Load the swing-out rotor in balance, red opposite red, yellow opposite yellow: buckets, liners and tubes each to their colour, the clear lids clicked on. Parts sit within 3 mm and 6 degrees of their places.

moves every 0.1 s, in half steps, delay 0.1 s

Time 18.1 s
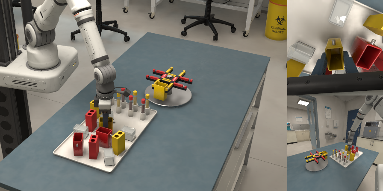C532 R466757608500600500503500400035e427628653

R517410521499504502500
R533412545499508502500
R550428566500510503500
R561444580502510501500
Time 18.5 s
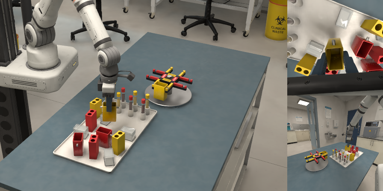C532 R470740614499600499499499400035e423620662

R566454584502512501500
R566464587502512501500
R570468589500512500500
R571474590500512500500
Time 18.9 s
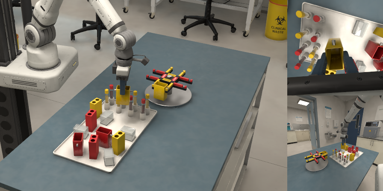C532 R484731632498600500491500400035e425616674

R570476589502514501500
R570480589503514503500
R571484590502514501500
R570488592502512501500
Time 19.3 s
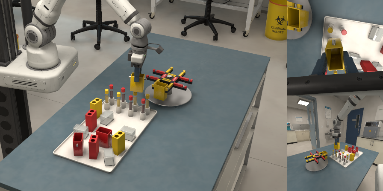C532 R497726648497600500483500402035e430615682

R570488592502512501500
R571490590502514501500
R573492592502514501500
R571494593502512501500
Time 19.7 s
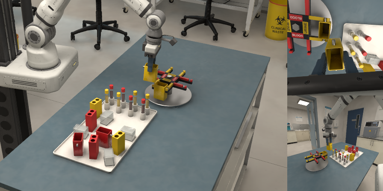C532 R511724667495600501473500404035e438618689

R570498592502512501500
R571500590500514500500
R571504590500514500500
R570508592502514501500
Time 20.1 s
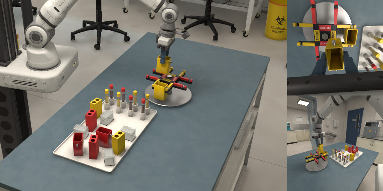C532 R528723689494600502463500407035e447624697

R568512591502512501500
R565520583502512501500
R555526569502510501500
R535526546
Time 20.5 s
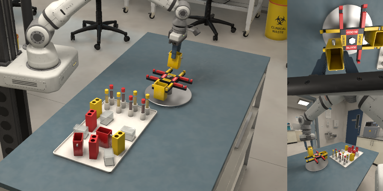C532 R542727707493600503455500411035e458634705

R518520522501504498500
R505512507
R500506500
hold
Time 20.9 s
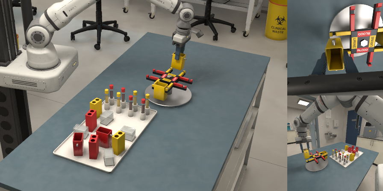C532 R546731711493600504452500412035e463640707

hold
hold
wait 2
R499504502500498500500
R499510502
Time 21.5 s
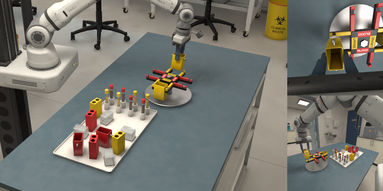C532 R546731711493600504453500412035e463640707

R499512502
R498508499
R501506498
R503506497
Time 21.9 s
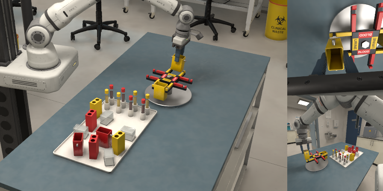C532 R546734711493600504453500412035e463641707

R500512500498500499500
R496518502497500495500
R495532503495500491500
R493544505493500489500
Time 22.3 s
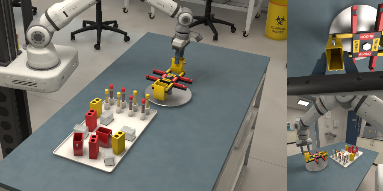C532 R546737711496600502453500412035e464641708

R496554502
R497552500498500496500
R498540499
R498524499
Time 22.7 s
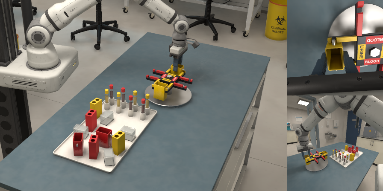C532 R545748712500600500453500412035e464642709

R500512500
R500506500
hold
hold
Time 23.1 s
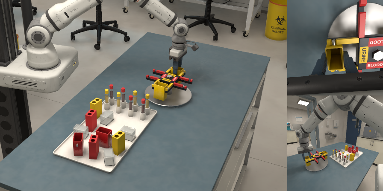C532 R545750712500600500453500412035e465644709

hold
R500500500500500500511
hold
hold
hold
